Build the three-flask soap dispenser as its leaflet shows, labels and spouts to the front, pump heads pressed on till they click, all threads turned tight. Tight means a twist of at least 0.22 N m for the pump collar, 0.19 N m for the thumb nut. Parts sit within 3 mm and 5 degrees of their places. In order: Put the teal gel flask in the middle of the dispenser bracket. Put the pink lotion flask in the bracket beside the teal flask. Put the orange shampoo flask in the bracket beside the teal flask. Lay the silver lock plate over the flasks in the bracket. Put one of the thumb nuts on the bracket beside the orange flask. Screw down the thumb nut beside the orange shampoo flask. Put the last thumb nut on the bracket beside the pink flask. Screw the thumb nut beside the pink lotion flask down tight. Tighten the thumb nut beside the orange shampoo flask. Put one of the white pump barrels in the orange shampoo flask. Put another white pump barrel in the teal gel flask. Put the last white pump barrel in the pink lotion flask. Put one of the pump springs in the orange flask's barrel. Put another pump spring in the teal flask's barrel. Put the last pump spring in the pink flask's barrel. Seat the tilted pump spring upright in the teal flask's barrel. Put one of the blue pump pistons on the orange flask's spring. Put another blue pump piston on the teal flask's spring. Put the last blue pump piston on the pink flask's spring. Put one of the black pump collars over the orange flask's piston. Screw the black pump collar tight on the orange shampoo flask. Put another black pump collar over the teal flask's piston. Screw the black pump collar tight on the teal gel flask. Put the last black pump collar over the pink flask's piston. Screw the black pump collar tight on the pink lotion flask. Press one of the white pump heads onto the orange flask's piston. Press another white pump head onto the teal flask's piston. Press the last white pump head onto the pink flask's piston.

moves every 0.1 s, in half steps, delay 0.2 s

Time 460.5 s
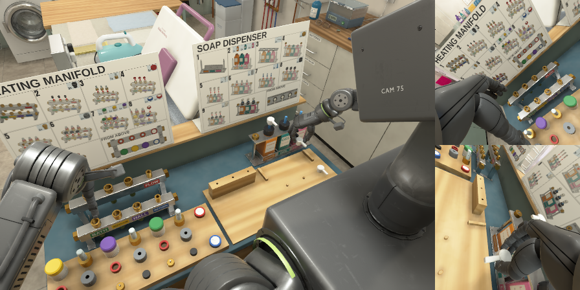C544 R573660432500600499403500523018t513523604i518553606m503554605r490547602l477549591e647592383 L437616334500600500545500411081t513510603i518411604m503410605r489410602l476412586e436595242

R468424578e438476540
R475464559e450492530
R485504535e465504520
R494520513
hold
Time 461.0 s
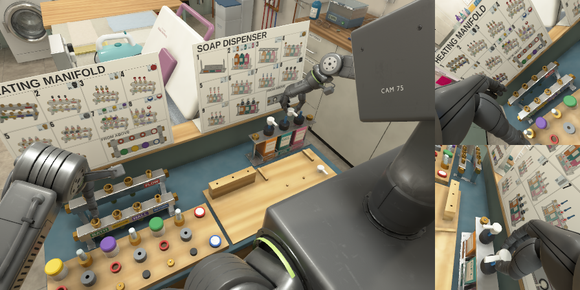C544 R566645447500600499403500523018t513523604i518553606m503554605r490547602l477549591e637588390 L437616334500600500545500411081t513510603i518411604m503410605r489410602l476412586e436595242

hold
R502500498
hold
hold
R500502498500502500500
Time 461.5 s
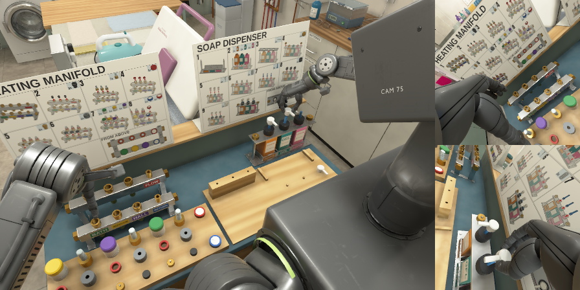C544 R565648449500600500403500523018t513523604i518553606m503554605r490547602l477549591e635589391 L437616334500600500545500411081t513510603i518411604m503410605r489410602l476412586e436595242

R499506496500502498500
R499510496
R499512496
R500512498
R500510498
R500508498
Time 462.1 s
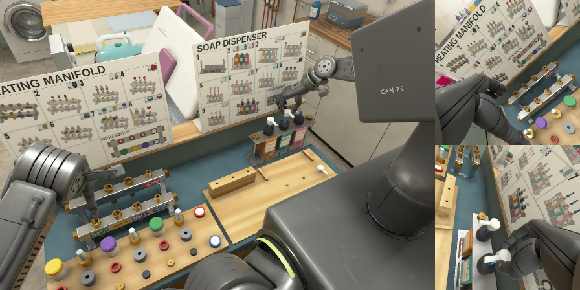C544 R565650449501600499403501524018t513523604i518553606m503554605r490547602l477549591e635590391 L437616334500600500545500411081t513510603i518411604m503410605r489410602l476412586e436595242

R502506498
hold
hold
hold
R500504498
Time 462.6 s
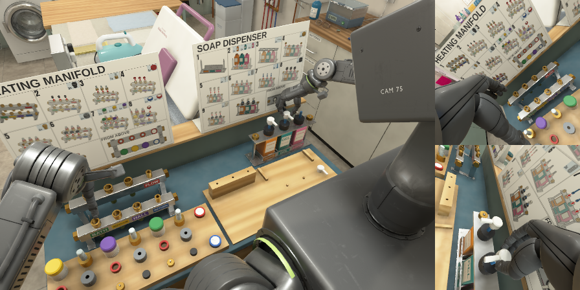C544 R565652449501600500403501524018t513523604i518553606m503554605r490547602l477549591e634590391 L437616334500600500545500411081t513510603i518411604m503410605r489410602l476412586e436595242

R500508498
R502512498
R502514498
R502518498
R502520500
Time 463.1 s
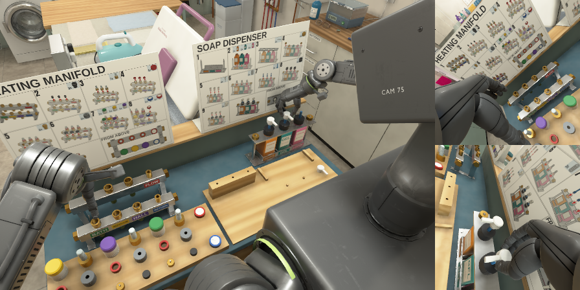C544 R565652449501600500403501524018t513523604i518553606m503554605r490547602l477549591e634591391 L437616334500600500545500411081t513510603i518411604m503410605r489410602l476412586e436595242

hold
hold
R502512500
R504506499
R504500499
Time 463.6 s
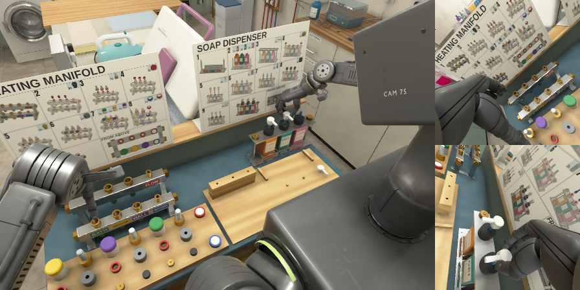C544 R565653449501600500403501524018t513523604i518553606m503554605r490547602l477549591e634591392 L437616334500600500545500411081t513510603i518411604m503410605r489410602l476412586e436595242

R502496500
R502496498
R502496498
hold
hold
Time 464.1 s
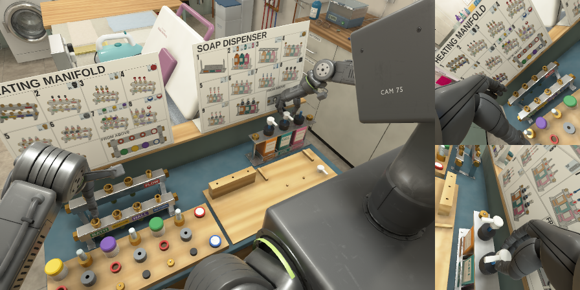C544 R565652449501600499403501524018t513523604i518553606m503554605r490547602l477549591e634591391 L437616334500600500545500411081t513510603i518411604m503410605r489410602l476412586e436595242

hold
Rt501518494i500488496m500494498
Rt500506499i500496499m500498500
Rt500499500i500501500m500501500r500501500l500501500
Rt500499500i499501500m500501500r500502500l500502500
R502498498t500499500i499502500m500502500r500503500l500503500
Rt500498500i500502500m500502500r500503500l500503500
Rt500495499i500507499m500505499r500507500l500507500
Rt500491500i500511499m500510500r500517500l500513501
Rt500492500i500511499m500510500r500515500l499514501
Ri500506500l500512500
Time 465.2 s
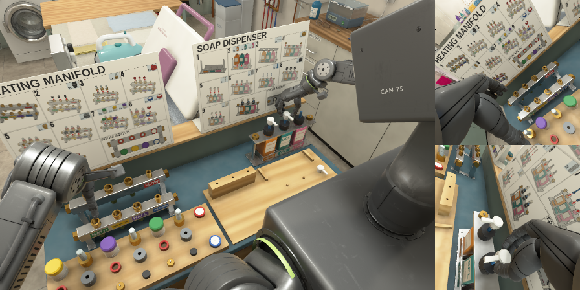C544 R565652449501600500403501524029t513518604i518559606m503559605r490554602l477555592e635591391 L437616334500600500545500411081t513510603i518411604m503410605r489410602l476412586e436595242

Rr500505500
hold
R502494498m501500500
R505474493
R514454486
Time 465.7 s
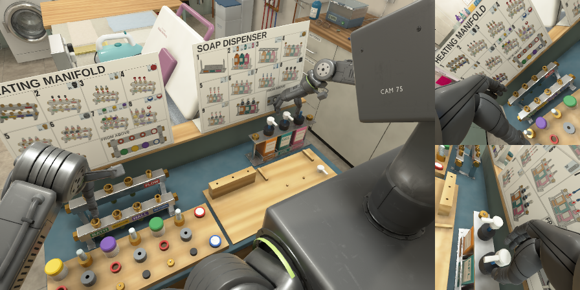C544 R565652449501600500403501524044t513511604i518568606m503568605r490568602l477570592e635591391 L437616334500600500545500411081t513510603i518411604m503410605r489410602l476412586e436595242

R542456461
R571474436e579488447
R590500419
R598522414
R598538414
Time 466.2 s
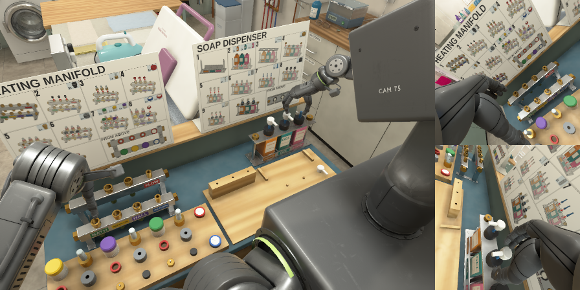C544 R573645442501600500403501524044t513511604i518568606m504568605r490568602l477570592e643588386 L437616334500600500545500411081t513510603i518411604m503410605r489410602l476412586e436595242

R594550414498498500500
R581560424
R567568437
R548574456
R532576471
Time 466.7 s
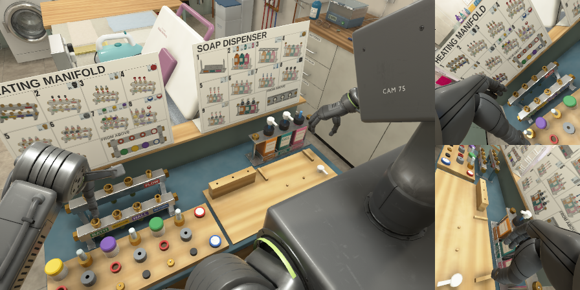C544 R592655424501600500403500524044t513511604i518568606m504568605r490568602l477570592e661592368 L437616334500600500545500411081t513510603i518411604m503410605r489410602l476412586e436595242

R520578483500500502500
R511580490
R507580493
R503580495
R502572498
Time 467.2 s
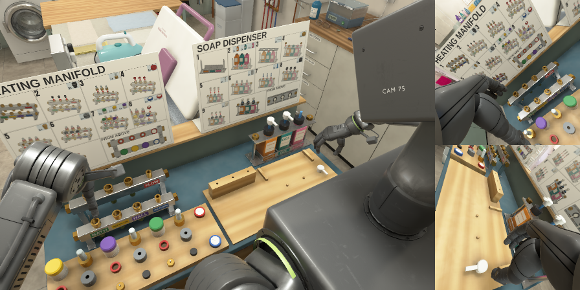C544 R598674419500600500403500523044t513511604i518568606m504568605r490568602l477570592e662595366 L437616334500600500545500411081t513510603i518411604m503410605r489410602l476412586e436595242

R500560498
R500538498
hold
R502504498
hold
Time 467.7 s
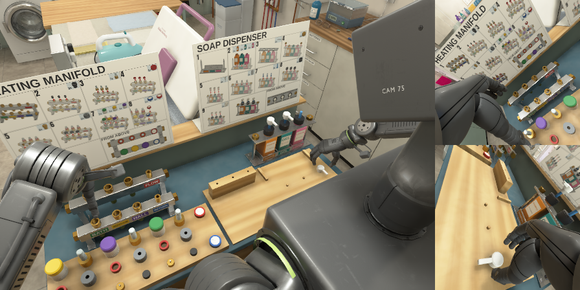C544 R598686419500600500403500523044t513511604i518568606m504568605r490568602l477570592e659597371 L437616334500600500545500411081t513510603i518411604m503410605r489410602l476412586e436595242

R502498498500498500500
hold
hold
hold
R500512498t500503500i500497500m500497500r500497500l500498500e492500511
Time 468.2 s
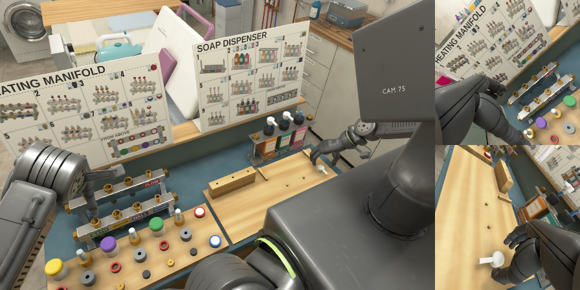C544 R598686419500600500403500523044t513511604i518568606m504568605r490568602l477570592e659597371 L437616334500600500545500411081t513510603i518411604m503410605r489410602l476412586e436595242

R500524498t500505500i500495500m500495500r500495500l500496500
R500526498i500495500m500495500r500495500l500496500
R502520498t499504500i500494500m500495500r500495500l500496500
R502512498t499504500i500494500m500495500r500495500l500496500
Rt500504500i500494500m500495500r500495500l500496500
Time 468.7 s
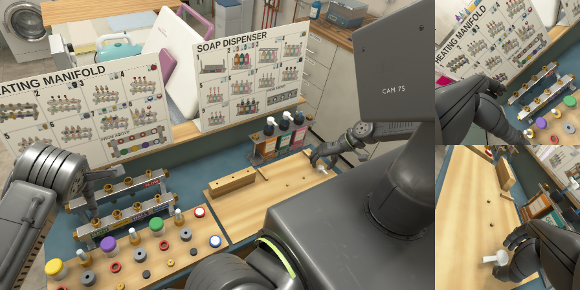C544 R598690419500600500403500523035t513515604i518563606m504563605r490564602l477566592e657598373 L437616334500600500545500411081t513510603i518411604m503410605r489410602l476412586e436595242

Rt500504500i500494500m500495500r500494500l500496500
Rt500504500i500494500m500495500r500494500l500496500
Rt500504500i500494500m500495500r500494500l500496500
Rt500499500i500498500m500495500r500494500l500495500
Rt500502500i500497499m500499500r500494500l500494500
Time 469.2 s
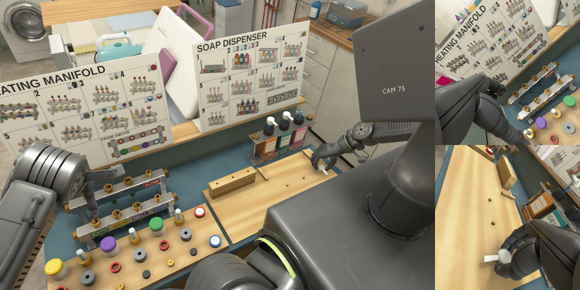C544 R598691419500600500403500523023t513520605i518555606m504555606r490555602l477560592e657598373 L437616334500600500545500411081t513510603i518411604m503410605r489410602l476412586e436595242

R502494500t501512497i500492497m500498498l500491500
R500474502t502522494i499488496m500496498
R497448507t503527491i499485495m500493497
R488422526t503525491
R477406548i499483494m500491497r500498500l500499500
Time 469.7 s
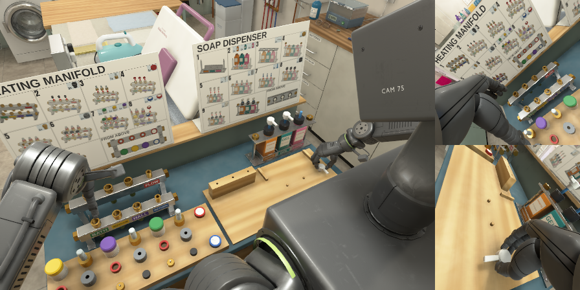C544 R598688419500600500403500523019t513522604i518553606m504554605r490548602l477550592e657598373 L437616334500600500545500411081t513510603i518411604m503410605r489410602l476412586e436595242

R468400568
R464402579t502523492
R463402583500502500500e464478542
R462402581e459474545
R462402581e450470544
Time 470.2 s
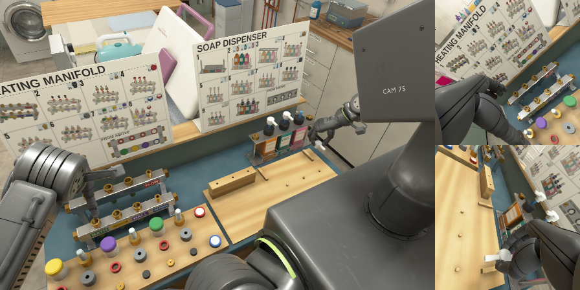C544 R592668432500600500403500523018t513523604i518554606m503555606r490546602l477548592e656594374 L437616334500600500545500411081t513510603i518411604m503410605r489410602l476412586e436595242

R464404579
R464410581
R466424576
R473464557
R483504533
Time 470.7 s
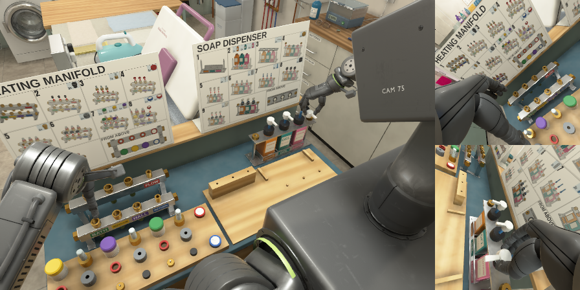C544 R584648451500600500403500523018t513523604i518554606m503555606r490546602l477548592e646589384 L437616334500600500545500411081t513510603i518411604m503410605r489410602l476412586e436595242

R494520513
hold
hold
hold
hold
